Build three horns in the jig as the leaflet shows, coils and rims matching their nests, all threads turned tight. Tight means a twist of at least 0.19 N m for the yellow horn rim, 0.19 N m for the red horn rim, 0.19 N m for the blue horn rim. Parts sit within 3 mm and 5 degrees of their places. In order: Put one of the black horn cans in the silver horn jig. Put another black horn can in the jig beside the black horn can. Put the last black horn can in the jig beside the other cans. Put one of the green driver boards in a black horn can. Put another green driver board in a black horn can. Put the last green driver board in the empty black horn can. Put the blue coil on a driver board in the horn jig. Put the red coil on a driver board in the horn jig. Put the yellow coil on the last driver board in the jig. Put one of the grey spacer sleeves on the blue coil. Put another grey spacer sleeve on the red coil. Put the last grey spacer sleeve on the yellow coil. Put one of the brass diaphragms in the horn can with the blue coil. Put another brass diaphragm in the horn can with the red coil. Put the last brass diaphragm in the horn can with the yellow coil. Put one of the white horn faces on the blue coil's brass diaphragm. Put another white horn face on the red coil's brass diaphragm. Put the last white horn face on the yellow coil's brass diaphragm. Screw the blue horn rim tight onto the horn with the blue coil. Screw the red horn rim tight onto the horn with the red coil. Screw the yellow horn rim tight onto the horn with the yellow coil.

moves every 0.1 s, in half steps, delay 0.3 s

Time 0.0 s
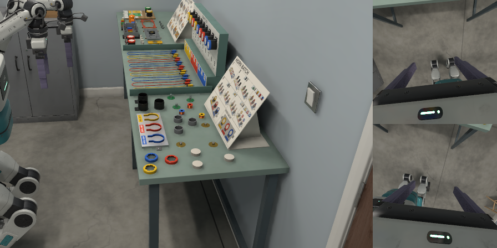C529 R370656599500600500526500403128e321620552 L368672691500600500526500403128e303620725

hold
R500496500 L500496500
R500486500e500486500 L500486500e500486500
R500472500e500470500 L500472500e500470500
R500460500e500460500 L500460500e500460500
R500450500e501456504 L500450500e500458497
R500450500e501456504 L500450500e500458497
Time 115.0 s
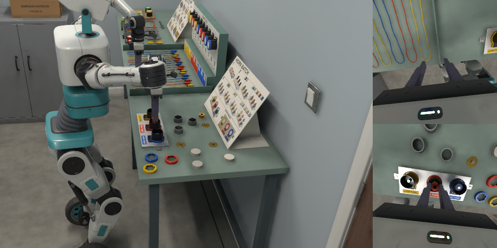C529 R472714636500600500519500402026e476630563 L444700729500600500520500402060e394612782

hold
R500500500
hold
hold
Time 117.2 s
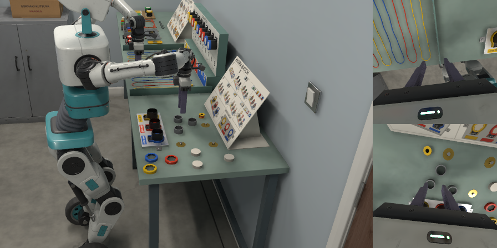C529 R505713658499600500519500402045e485629585 L444700729500600500520500402060e394612782

R560516540
R545524529e504518548
R528528517
R513524508
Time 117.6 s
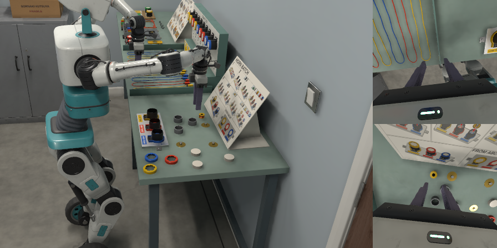C529 R522714669499600500519500402045e489634601 L444700729500600500520500402060e394612782

R506516501
R503508500
hold
hold
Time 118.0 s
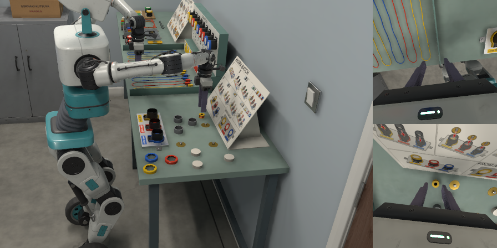C529 R527719673499600500519500402045e489637609 L444700729500600500520500402060e394612782

hold
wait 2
R499512498
R498522497
R499526498
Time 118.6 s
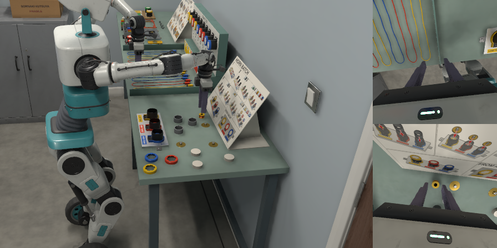C529 R527720673500600500519500402045e490638609 L444700729500600500520500402060e394612782

R500524500
R500518500
R500510500
R500504500
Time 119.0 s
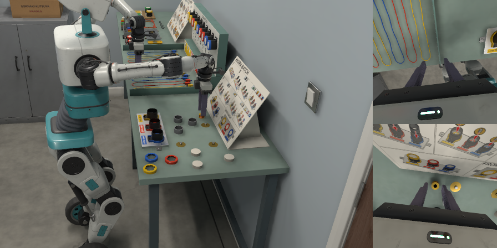C529 R527724672500600500519500402045e490640609 L444700729500600500520500402060e394612782

hold
hold
R500500500500500500460
R500500500500500500460
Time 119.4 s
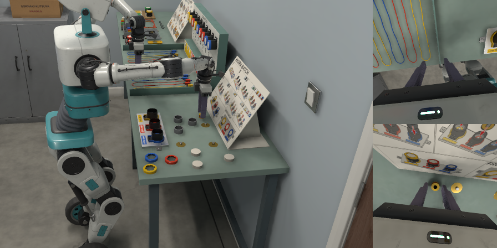C529 R527726672500600500519500402045e490641609 L444700729500600500520500402060e394612782

R500500500500500500460
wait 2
R500500500500500500469
R500496500
R500484500
R499468498
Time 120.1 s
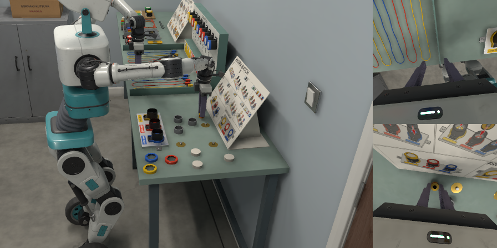C529 R527726672500600500519500402026e490641609 L444700729500600500520500402060e394612782

R489444498e496464491
R472426493
R440438488
R411466482
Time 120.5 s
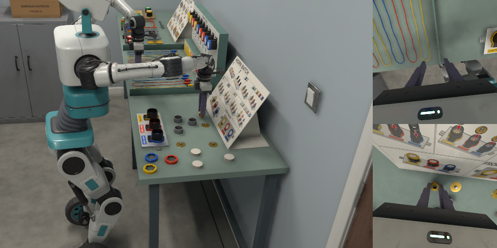C529 R527723672500600500519500402026e490640608 L444700729500600500520500402060e394612782

R399488479e489470453
R393498478e488472461
R390500478
R390500478
